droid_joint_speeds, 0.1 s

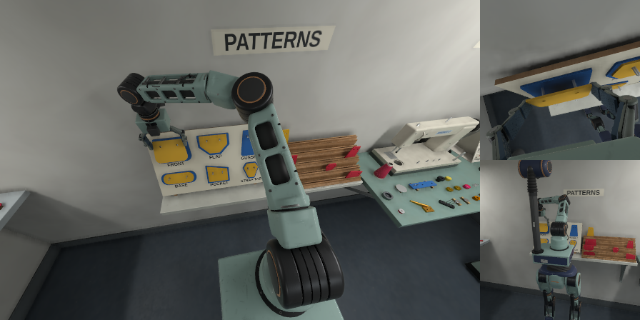R joints 1 60 74 75 -68 79 70, 564 340 291, 21 0 -98, 0 -100 0, 130. Torso joints 437. Base. Head -10 48. Camera -3 121 772, 66 -12 -74, -17 -98 0

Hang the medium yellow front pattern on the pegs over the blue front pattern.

[-0.06, 0.06, -0.05, -0.13, -0.02, 0.00, -0.08, 0.14, 0.000, 0.000, 0.000, 0.00, 0.00, 0.00]
